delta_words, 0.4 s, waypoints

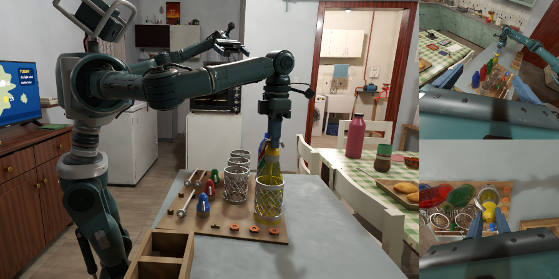R 178 183 753, 1 100 0, 7 0 -100, 27. L 106 -80 1283, 30 37 -88, -95 0 -32, 110. Base. Camera 421, 1 23 97, 100 -2 0

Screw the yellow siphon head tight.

R down 11 cw 34 tipleft 1 close 11 L right 2 down 1 near 1 tipaway 0
